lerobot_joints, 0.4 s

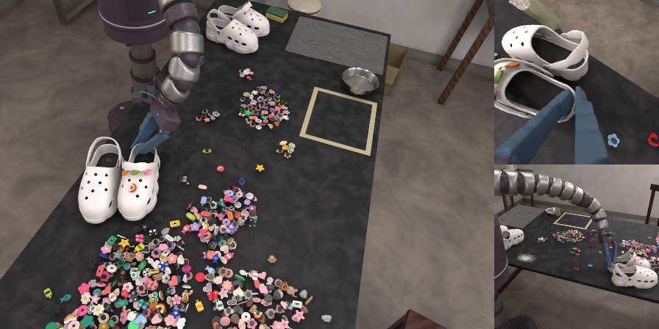R joints 2 32 -1 6 -39 22 -75, 698 -219 804, -2 -57 -82, -100 -4 5, 8. Torso joints 309. Camera 1534 -354 1733, -53 35 -77, 46 88 9
{"j1.pos": 2.3, "j2.pos": 32.4, "j3.pos": -0.5, "j4.pos": 6.0, "j5.pos": -39.3, "j6.pos": 21.7, "j7.pos": -75.2, "grip.pos": 7, "t1.pos": 308.9}

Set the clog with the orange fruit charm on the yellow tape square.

{"j1.pos": 2.3, "j2.pos": 32.4, "j3.pos": -0.5, "j4.pos": 6.0, "j5.pos": -39.4, "j6.pos": 21.6, "j7.pos": -75.2, "grip.pos": 0, "t1.pos": 308.8}
